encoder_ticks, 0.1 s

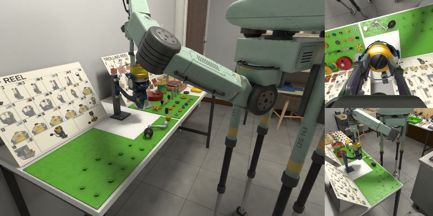R joints 9 112 63 89 66 115 -40, 469 -393 287, 0 0 -100, 94 35 0, 46. Torso joints 600. Base. Camera 791 367 431, -46 -79 -41, -87 50 1
2149,3327,2764,3066,2794,3360,1593,46,600,0,0,2048

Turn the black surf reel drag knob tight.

2150,3324,2761,3065,2797,3362,1898,43,599,0,0,2048
